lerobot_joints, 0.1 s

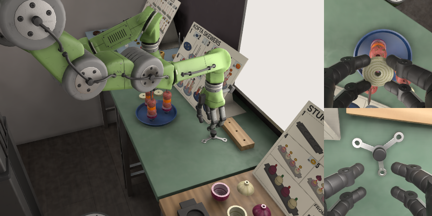R joints -14 27 33 22 149 100 -110, 602 -66 81, -1 0 -100, 6 -100 0, 34, tips 18 -25 146, 18 25 147, -18 25 146, -18 -25 147. L joints -11 -18 56 75 120 148 67, 450 122 175, 0 0 -100, -43 90 0, 19, tips 19 17 145, 18 -17 145, -18 -16 145, -18 17 145. Torso joints 846. Base. Camera 85 -794 795, 33 73 -59, 91 -41 -1
{"right_j1.pos": -14.2, "right_j2.pos": 26.9, "right_j3.pos": 33.1, "right_j4.pos": 22.5, "right_j5.pos": 149.3, "right_j6.pos": 99.6, "right_j7.pos": -109.7, "right_grip.pos": 27, "right_thumb_x.pos": 18.4, "right_thumb_y.pos": -25.0, "right_thumb_z.pos": 146.3, "right_index_x.pos": 18.4, "right_index_y.pos": 24.9, "right_index_z.pos": 146.5, "right_middle_x.pos": -18.4, "right_middle_y.pos": 25.2, "right_middle_z.pos": 146.5, "right_ring_x.pos": -18.4, "right_ring_y.pos": -24.8, "right_ring_z.pos": 146.8, "left_j1.pos": -11.5, "left_j2.pos": -18.1, "left_j3.pos": 56.4, "left_j4.pos": 74.5, "left_j5.pos": 119.8, "left_j6.pos": 148.3, "left_j7.pos": 66.8, "left_grip.pos": 15, "left_thumb_x.pos": 19.0, "left_thumb_y.pos": 17.2, "left_thumb_z.pos": 145.5, "left_index_x.pos": 18.4, "left_index_y.pos": -17.4, "left_index_z.pos": 145.4, "left_middle_x.pos": -18.4, "left_middle_y.pos": -16.5, "left_middle_z.pos": 145.4, "left_ring_x.pos": -18.4, "left_ring_y.pos": 16.6, "left_ring_z.pos": 145.4, "t1.pos": 845.7, "forward.pos": 0.0, "left.pos": 0.0, "turn_left.pos": 0.0}

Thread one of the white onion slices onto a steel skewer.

{"right_j1.pos": -13.6, "right_j2.pos": 27.2, "right_j3.pos": 32.6, "right_j4.pos": 22.0, "right_j5.pos": 150.2, "right_j6.pos": 97.8, "right_j7.pos": -115.6, "right_grip.pos": 27, "right_thumb_x.pos": 18.4, "right_thumb_y.pos": -24.7, "right_thumb_z.pos": 146.6, "right_index_x.pos": 18.4, "right_index_y.pos": 25.2, "right_index_z.pos": 146.6, "right_middle_x.pos": -18.4, "right_middle_y.pos": 24.8, "right_middle_z.pos": 146.8, "right_ring_x.pos": -18.4, "right_ring_y.pos": -24.7, "right_ring_z.pos": 146.9, "left_j1.pos": -11.5, "left_j2.pos": -18.2, "left_j3.pos": 56.5, "left_j4.pos": 74.6, "left_j5.pos": 119.8, "left_j6.pos": 148.4, "left_j7.pos": 66.8, "left_grip.pos": 3, "left_thumb_x.pos": 18.5, "left_thumb_y.pos": 10.7, "left_thumb_z.pos": 143.6, "left_index_x.pos": 19.4, "left_index_y.pos": -5.6, "left_index_z.pos": 141.5, "left_middle_x.pos": -17.4, "left_middle_y.pos": -7.5, "left_middle_z.pos": 142.3, "left_ring_x.pos": -17.4, "left_ring_y.pos": 7.4, "left_ring_z.pos": 142.3, "t1.pos": 845.7, "forward.pos": 0.0, "left.pos": 0.0, "turn_left.pos": 0.0}
